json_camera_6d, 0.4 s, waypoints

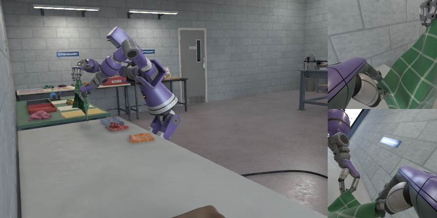R -640 -220 1986, 1 93 -36, -8 -35 -93, 0, tips 18 43 125, 22 52 126, 7 45 123, -13 47 122. L -549 -76 1864, -20 80 57, 97 10 20, 0, tips 17 -50 121, 26 -57 126, 4 -51 123, -12 -49 122. Base. Camera 1257, -5 -98 -18
{"right": {"position": [-0.640, -0.220, 1.986], "rotation": [0.997, -0.037, -0.067, -0.076, -0.355, -0.932], "gripper": 0.000, "thumb": [0.018, 0.043, 0.125], "index": [0.022, 0.052, 0.126], "middle": [0.007, 0.045, 0.123], "ring": [-0.013, 0.047, 0.122]}, "left": {"position": [-0.549, -0.076, 1.864], "rotation": [-0.106, -0.598, 0.794, 0.974, 0.097, 0.204], "gripper": 0.000, "thumb": [0.017, -0.050, 0.121], "index": [0.026, -0.057, 0.126], "middle": [0.004, -0.051, 0.123], "ring": [-0.012, -0.049, 0.122]}, "base": [0.000, 0.000, 0.000]}

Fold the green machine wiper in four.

{"right": {"position": [-0.646, -0.208, 1.991], "rotation": [0.950, -0.001, -0.312, -0.295, -0.324, -0.899], "gripper": 0.000, "thumb": [0.020, 0.078, 0.106], "index": [0.019, 0.028, 0.114], "middle": [0.005, 0.040, 0.120], "ring": [-0.013, 0.047, 0.122]}, "left": {"position": [-0.550, -0.094, 1.846], "rotation": [-0.160, -0.471, 0.868, 0.956, 0.146, 0.256], "gripper": 0.000, "thumb": [0.020, -0.072, 0.108], "index": [0.019, -0.035, 0.116], "middle": [0.004, -0.045, 0.120], "ring": [-0.012, -0.050, 0.122]}, "base": [0.000, 0.000, 0.000]}
